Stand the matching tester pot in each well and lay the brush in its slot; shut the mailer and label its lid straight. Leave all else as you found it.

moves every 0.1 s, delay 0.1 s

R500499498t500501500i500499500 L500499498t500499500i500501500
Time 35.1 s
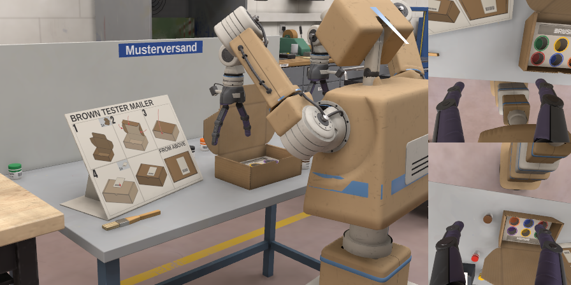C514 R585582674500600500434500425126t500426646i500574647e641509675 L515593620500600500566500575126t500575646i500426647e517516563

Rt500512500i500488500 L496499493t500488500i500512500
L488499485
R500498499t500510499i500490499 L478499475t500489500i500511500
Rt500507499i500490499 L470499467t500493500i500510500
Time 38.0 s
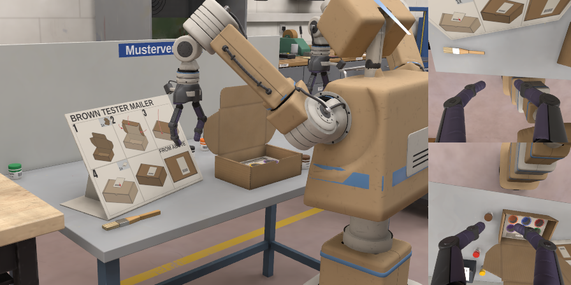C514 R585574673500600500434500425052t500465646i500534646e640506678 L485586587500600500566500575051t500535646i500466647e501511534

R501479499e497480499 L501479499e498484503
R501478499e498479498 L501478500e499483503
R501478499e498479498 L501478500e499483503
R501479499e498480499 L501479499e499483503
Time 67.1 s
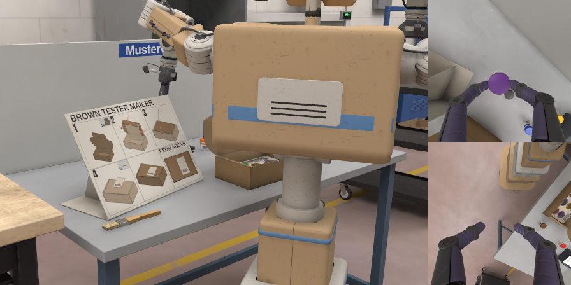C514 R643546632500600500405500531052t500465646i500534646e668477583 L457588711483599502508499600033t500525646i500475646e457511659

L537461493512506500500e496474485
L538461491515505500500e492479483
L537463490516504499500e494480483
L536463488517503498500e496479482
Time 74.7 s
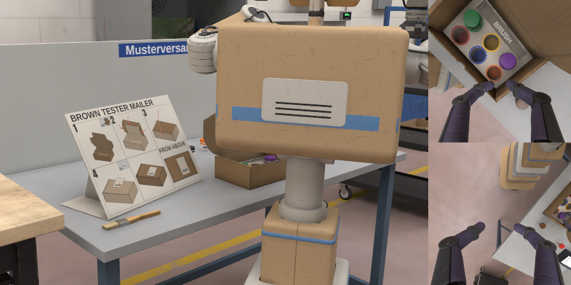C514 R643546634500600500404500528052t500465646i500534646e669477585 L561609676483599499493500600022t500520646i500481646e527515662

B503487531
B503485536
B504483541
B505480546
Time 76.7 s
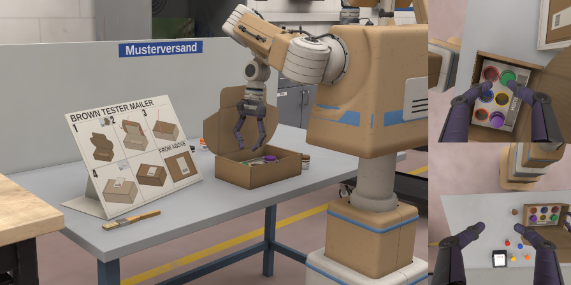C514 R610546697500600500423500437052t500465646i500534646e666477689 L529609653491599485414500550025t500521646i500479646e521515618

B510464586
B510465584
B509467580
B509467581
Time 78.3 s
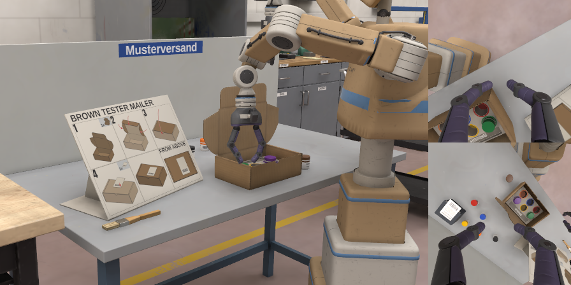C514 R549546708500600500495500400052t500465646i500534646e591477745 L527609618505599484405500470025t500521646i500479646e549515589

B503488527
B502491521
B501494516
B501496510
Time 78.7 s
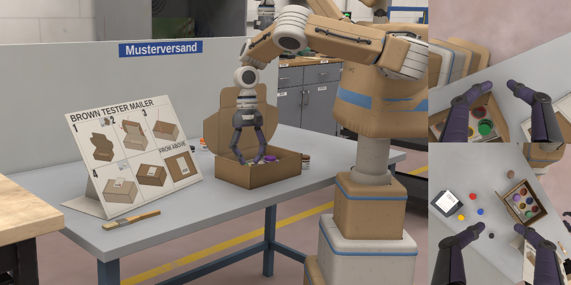C514 R544547707500600500502500400052t500465646i500534646e582477746 L528609615506599484407500463025t500521646i500479646e552515587

hold
hold
hold
R503499512500495501500e509497507 L502495489
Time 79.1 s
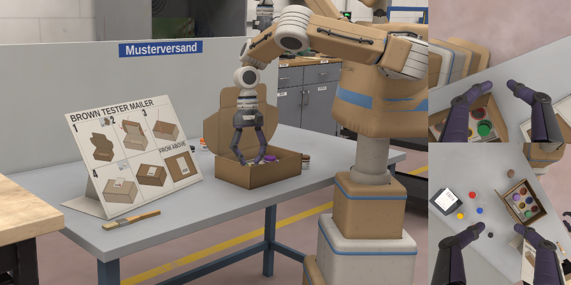C514 R543546706500600500503500400052t500465646i500534646e579477746 L528609615506599484408500462025t500521646i500479646e553515587

R505499526500489502500e520495515 L502490477
R507501534500485502500e524498521 L502485466
R508505536500483502500e520505524 L503483461
R507513534500481503500e515512528 L502485464
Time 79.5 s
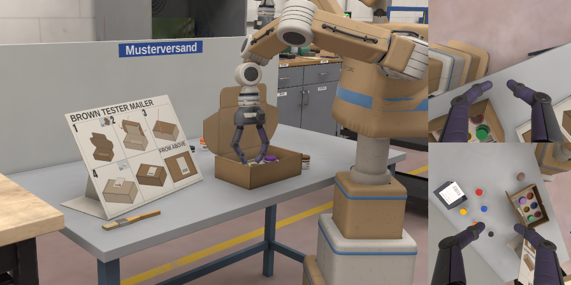C514 R544547718498600499521500402052t500465646i500534646e587476753 L529605604506599484408500462025t500521646i500479646e553511579

R505521530500481503500 L502489473
R504529524500482503500 L501494486
R504535519500482503500
R504538516499482502500
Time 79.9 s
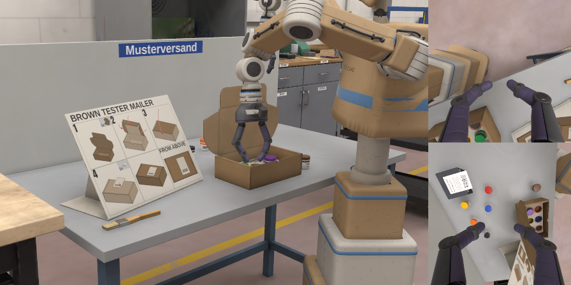C514 R546559731494600497548500412052t500465646i500534646e592484766 L529601595506599484408500462025t500521646i500479646e555507568

R504541514499482502500 L502499499
R504542513499482503500e497535521
R504542513499482503500e498538521
R503542514498482502500
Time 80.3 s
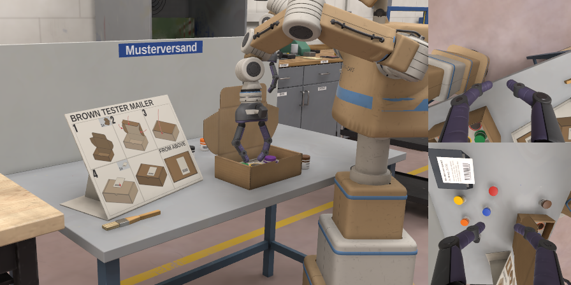C514 R547578737493599492570500429052t500465646i500534646e592498777 L529601595506599484408500462025t500521646i500479646e555507568

R503541513498482502500
R503541513498482503500e504534512
R503542514498481503500e504538511
R503541514498482502500e504535509
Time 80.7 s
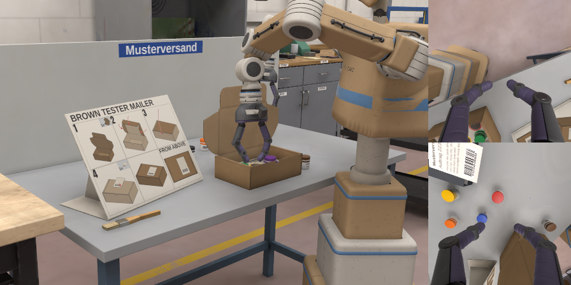C514 R547597743493599486587499451052t500465646i500534646e593513784 L529601595506599484408500462025t500521646i500479646e555507568

R503538512499484502500e502529505
R502530507499490501500e500520503
R502521503500496501500e498511500
R501510500e499505501
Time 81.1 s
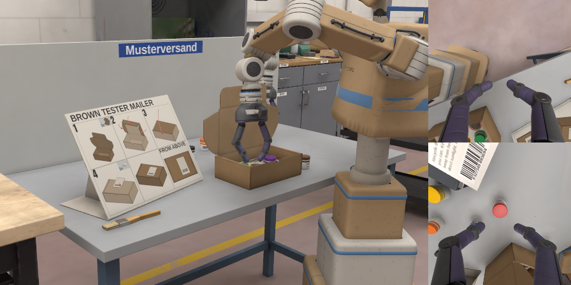C514 R548613748496598483595499469052t500465646i500534646e594526786 L529601595506599484408500462025t500521646i500479646e555507568

hold
hold
hold
hold
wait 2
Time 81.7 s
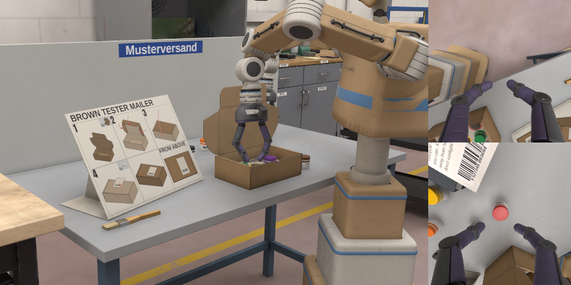C514 R548614748495598483595500470052t500465646i500534646e595527787 L529601595506599484408500462025t500521646i500479646e555507568

R500498498
hold
L501499498
hold
hold
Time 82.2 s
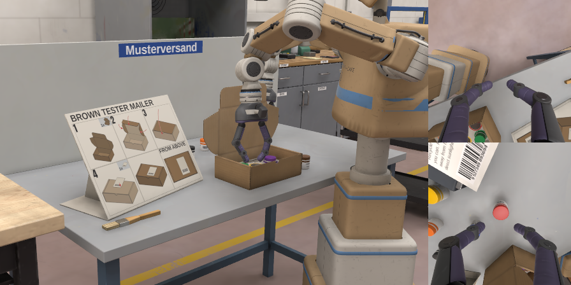C514 R548614748495598484595500470052t500465646i500534646e594527786 L529601595506599484408500462025t500521646i500479646e555507568

R502507499
R502517499
R502521499
R503522499
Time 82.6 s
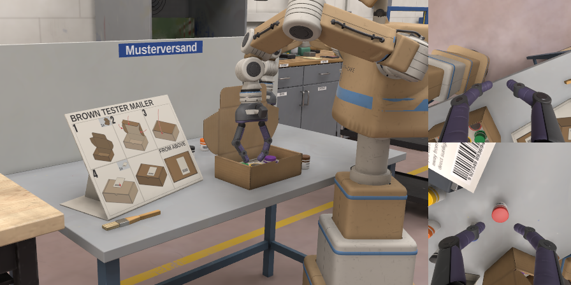C514 R548618748495598483595500470052t500465646i500534646e593528786 L529601594506599484408500462025t500521646i500479646e555507568

R502519499
R501514499e496510499 Le499502502
R501507500
R502501500
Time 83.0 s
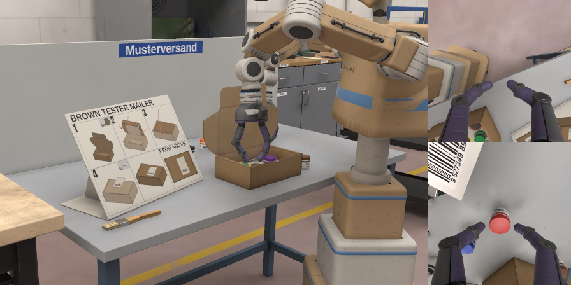C514 R548627748495599484595500470052t500465646i500534646e591531785 L529601594506599484408500462025t500521646i500479646e555507568

hold
Rt500505500i500495500
hold
Rt500505500
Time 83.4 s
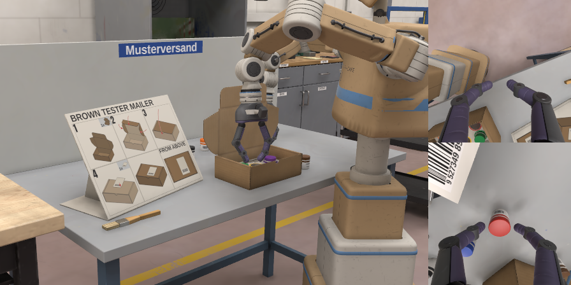C514 R549628748495598484595500469050t500466646i500533646e591532786 L529601594506599484408500462025t500521646i500479646e555508568

Rt500505500i500495500
Rt500505500i500495500
Rt500505500
Rt500500501i500499500
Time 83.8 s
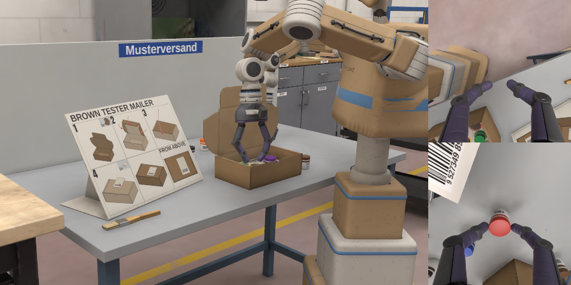C514 R549628748495598484595500469038t500473646i500527646e591532786 L529601594506599484408500462025t500521646i500479646e555508568

Rt500505498i500492498
Rt500511496i500483495
Rt500516494i500477492
hold
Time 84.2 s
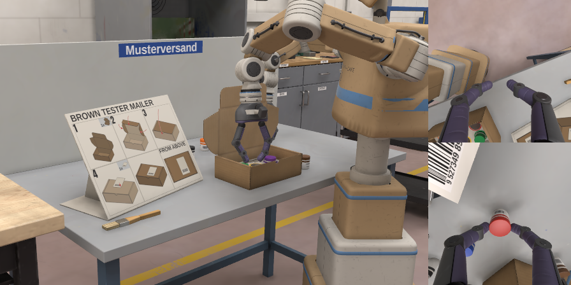C514 R549628748495598484595500469034t500475645i500526646e592532786 L529601594506599484408500462025t500521646i500479646e555508568

Ri500477492
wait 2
R501484499
R501469499
R501455499 L502499499
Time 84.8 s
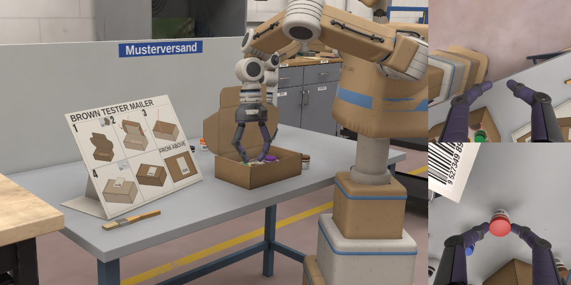C514 R549626748495598483595500470033t500475645i500525646e592531786 L529601594507599484408500462025t500521646i500479646e555508568

R502447498500499500500
R505444495
R509445491500498499500
R513450487500496499500e501479498
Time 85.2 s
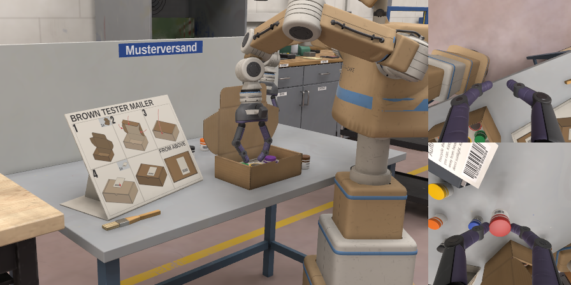C514 R549605747494598483595501470033t500475645i500525646e597527787 L529601594507599484408500462025t500521646i500479646e555508568

R517456483500495499500e502470496
R519457481500495499500e504467495
R521454480500495499500e507466494
R522453478500495499500e507466492
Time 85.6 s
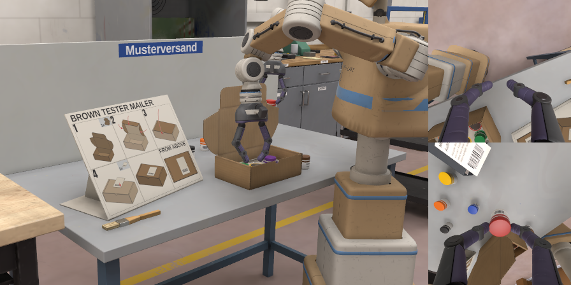C514 R556585741495598483597501476033t500475645i500525646e600517787 L529601594507598484408500462025t500521646i500479646e555508568

R523453477500495499500e506467490
R519456470499494498500e502466487
R514463462499493498500e495465482
R507473454499493499500e483469478
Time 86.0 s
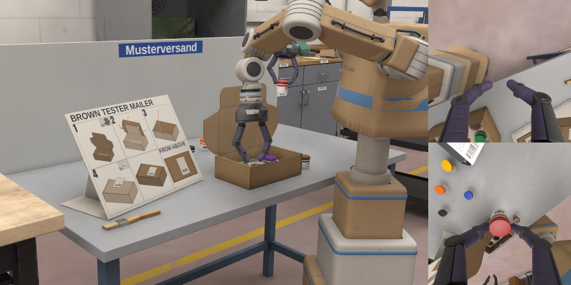C514 R565566731496599483599501484033t500475645i500525646e603502783 L529601594507599484408500462025t500521646i500479646e555508568

R500484447499494499500
R495493444499494499500
R493496443499494499500
R493498442498494500500
